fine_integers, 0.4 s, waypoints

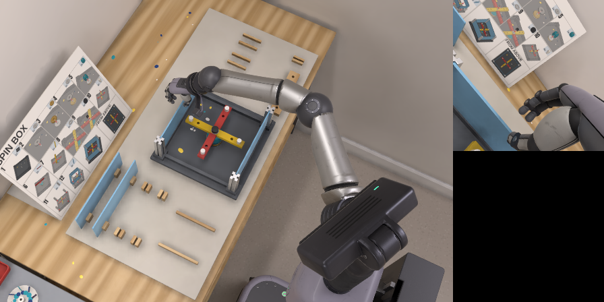R 626 -364 165, -2 -2 -100, 100 3 -2, 25, tips 13 20 104, 20 58 105, 5 59 105, -9 34 55. Base. Camera 229 345 1608, 13 -40 -91, -90 -43 6
62631,-36376,16540,-21830,-22549,429,2537,1277,2050,10433,1982,5829,10544,474,5864,10502,-855,3364,5548,0,0,0

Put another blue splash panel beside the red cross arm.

62711,-36215,16562,-21836,-22559,456,2550,1262,2050,10435,1904,5908,10500,454,5870,10515,-855,3361,5478,3040,3463,8
